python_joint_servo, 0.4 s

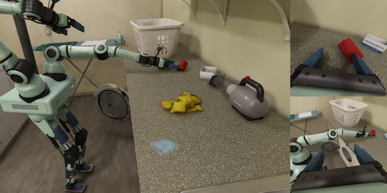R joints -3 -22 -1 116 40 69 84, 265 -97 1242, 26 83 -49, 97 -21 15, 94. L joints 9 80 34 28 41 -22 90, 802 234 939, 94 20 -27, 21 -98 2, 94. Torso joints 336. Camera 684 -1042 1365, -7 88 -47, 100 6 -4
right.servo_j([-0.055, -0.392, -0.026, 2.028, 0.706, 1.201, 1.465])
right.gripper.move(0.094)
left.servo_j([0.163, 1.389, 0.597, 0.486, 0.716, -0.381, 1.574])
left.gripper.move(0.094)
torso.move(0.336)

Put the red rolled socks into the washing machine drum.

right.servo_j([-0.056, -0.385, -0.024, 2.022, 0.706, 1.199, 1.467])
left.servo_j([0.110, 1.482, 0.644, 0.269, 1.022, -0.333, 1.191])
